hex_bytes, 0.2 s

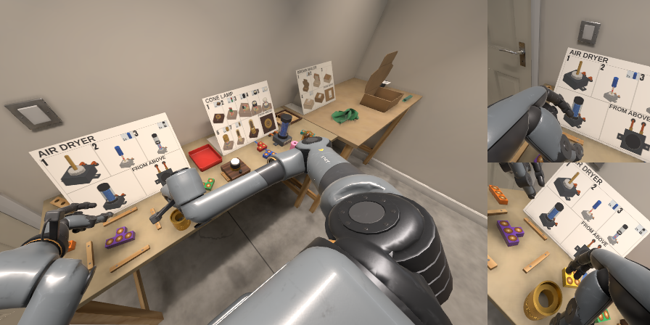R -224 498 292, -1 100 0, -73 -1 68, 76, tips 17 0 124, 28 93 125, 6 93 125, -13 40 67. L -415 427 228, 21 69 69, 95 1 -30, 29, tips 16 -15 123, 26 -77 125, 6 -44 74, -13 -40 66. Base. Head -33 45. Camera 597, 0 71 71, 100 0 0

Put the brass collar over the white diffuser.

86C7D18D98167ED7FF4747FF81B8007FD7D78008007EC800800800800800800800800800800B3A800800800800800800800800800800800800800800800800800
